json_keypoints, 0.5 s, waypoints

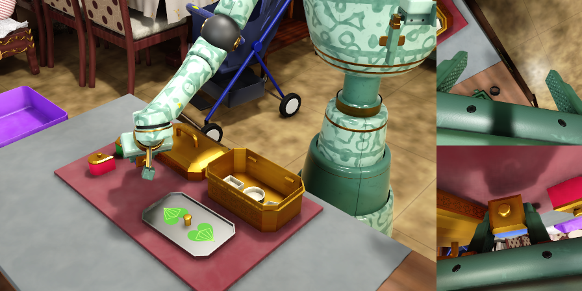R 219 -597 53, -57 -24 -79, 32 -95 5, 38. L 348 -23 356, 0 0 -100, 0 100 0, 110. Base. Camera 1198 -446 750, -82 3 -57, 4 100 -1
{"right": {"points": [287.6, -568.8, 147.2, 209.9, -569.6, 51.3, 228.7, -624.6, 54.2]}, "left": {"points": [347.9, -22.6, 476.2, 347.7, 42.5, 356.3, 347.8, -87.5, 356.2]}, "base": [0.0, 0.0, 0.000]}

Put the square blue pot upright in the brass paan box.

{"right": {"points": [279.7, -574.2, 163.8, 227.3, -593.4, 57.0, 228.7, -613.1, 61.8]}, "left": {"points": [348.2, -22.6, 476.1, 348.1, 42.4, 356.1, 348.2, -87.6, 356.0]}, "base": [0.0, -0.1, 0.000]}
